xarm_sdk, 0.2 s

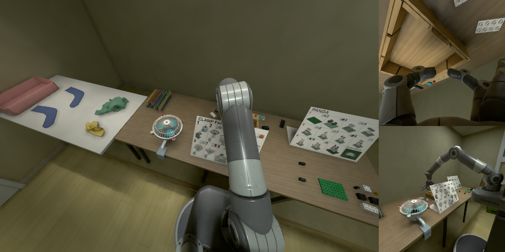R 765 100 113, 27 -31 -91, 77 64 0, 24, tips 0 -25 158, 30 125 157, 0 22 160, -30 124 157. Base. Camera 11 181 851, 58 20 -79, 32 -95 0
arm.set_servo_cartesian([765.1, 100.1, 113.1, 179.7, 24.1, 129.9])
arm.set_gripper_position(132)
arm.move_thumb(0.0, -24.5, 158.0)
arm.move_index(30.3, 124.6, 156.9)
arm.move_middle(0.0, 22.4, 160.0)
arm.move_ring(-30.3, 124.3, 157.2)
base.move(0.0, 0.0, 0.0)

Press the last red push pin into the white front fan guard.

arm.set_servo_cartesian([792.3, 55.8, 106.0, 179.5, 24.7, 130.2])
arm.set_gripper_position(133)
arm.move_thumb(0.0, -24.9, 157.3)
arm.move_index(30.3, 124.9, 157.5)
arm.move_middle(0.0, 22.6, 159.7)
arm.move_ring(-30.3, 123.9, 157.3)
